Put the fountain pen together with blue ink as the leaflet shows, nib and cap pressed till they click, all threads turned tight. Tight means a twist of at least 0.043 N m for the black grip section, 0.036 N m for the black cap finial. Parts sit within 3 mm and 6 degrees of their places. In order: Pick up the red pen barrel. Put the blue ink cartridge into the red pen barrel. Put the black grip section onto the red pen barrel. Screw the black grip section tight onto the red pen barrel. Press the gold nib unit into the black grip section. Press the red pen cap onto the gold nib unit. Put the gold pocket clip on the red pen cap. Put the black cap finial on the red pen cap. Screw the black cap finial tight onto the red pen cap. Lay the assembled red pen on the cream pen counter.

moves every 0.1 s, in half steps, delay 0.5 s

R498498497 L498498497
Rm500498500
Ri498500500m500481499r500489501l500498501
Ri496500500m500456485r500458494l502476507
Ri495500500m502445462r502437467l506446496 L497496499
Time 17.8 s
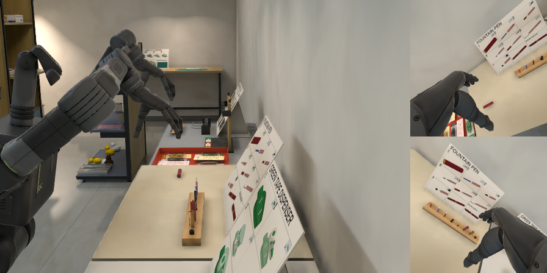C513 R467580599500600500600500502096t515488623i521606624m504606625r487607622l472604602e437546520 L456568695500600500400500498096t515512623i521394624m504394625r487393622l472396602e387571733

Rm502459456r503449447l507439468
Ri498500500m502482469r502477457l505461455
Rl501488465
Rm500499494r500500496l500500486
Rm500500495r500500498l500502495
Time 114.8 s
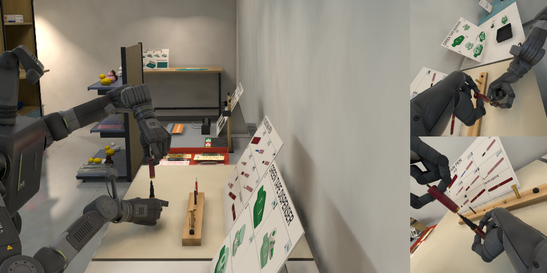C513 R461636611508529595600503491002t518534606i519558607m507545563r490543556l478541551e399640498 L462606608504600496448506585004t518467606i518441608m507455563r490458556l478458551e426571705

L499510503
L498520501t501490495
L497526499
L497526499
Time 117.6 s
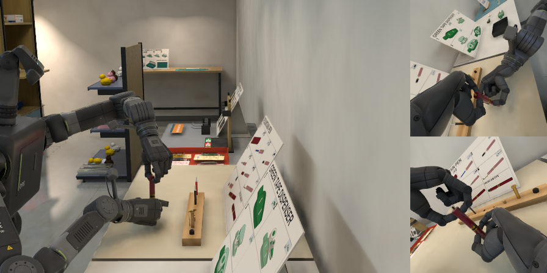C513 R461636610508529595600503491002t518534606i519558607m507545563r490543556l478541551e399640498 L462619608499600496449503586004t518467606i518441608m507455563r490457556l478458551e427577705

Lt500501500i500499500
L498492501t500502499i500498499
L498492501t500502500i500498499
L498492501t500503499i500498499
L498478501500504500500t499507501i499492499m500501504r500502503l500501503
L502464499500510500500t499504500i499493499m500502507r500501503
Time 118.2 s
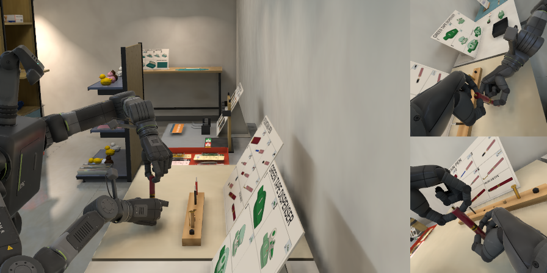C513 R461636610508529595600503491002t518534606i519558607m507545563r490543556l478541551e399640498 L462619608499600496449503586004t518467607i518441609m507455563r490457556l478458551e427576705

L518462484500516500500m500502507r500502507l501502506e511490477
L537476465500522500500i500499500m499500506e526496454
L556488447499528498500m499499505r500500504l500500503
L569498437499530498500r500500502l500500502
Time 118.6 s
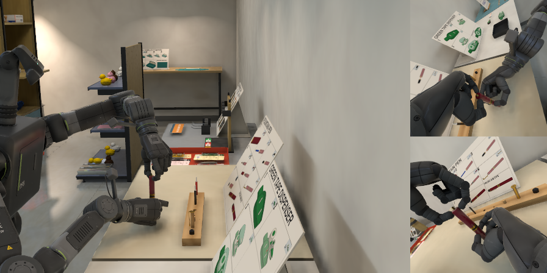C513 R461636610508529595600503491002t518534606i519558607m507545563r490543556l478541551e399640498 L462617608500600496449503586009t518470607i518438609m507455563r490457556l478458551e427576705

L571504433498530497500r500500502
L566514436498530497500
L556524447498526497500l501500501
L547532457498518497500r500501501
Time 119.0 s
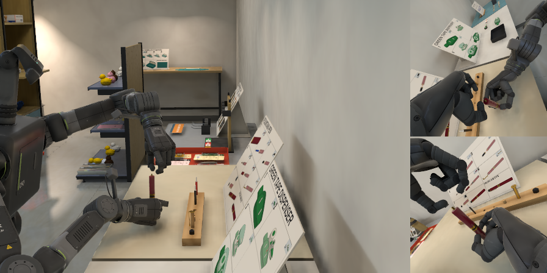C513 R461636610508530595600503491002t518534606i519558607m507545563r490543556l478541551e399640498 L465611605499600496457503590015t517474607i517432608m507457571r490459563l478461557e429574701

L538542467501512497500
L532548471501512497500e508524448
L527550474499512498500
L524546478499510498500
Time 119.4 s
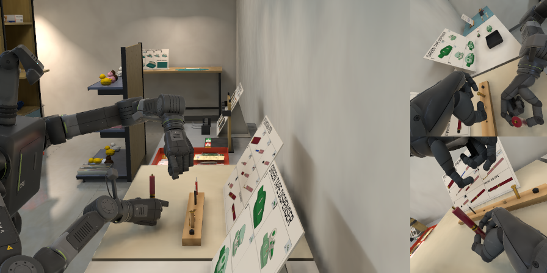C513 R461636610508529595600503491002t518534606i519558607m507545563r490543556l478541551e399640498 L479612592499600495477504597016t517474607i517432608m506457574r490459565l478461558e437579683

L515528486
hold
L499498503499500498500
hold
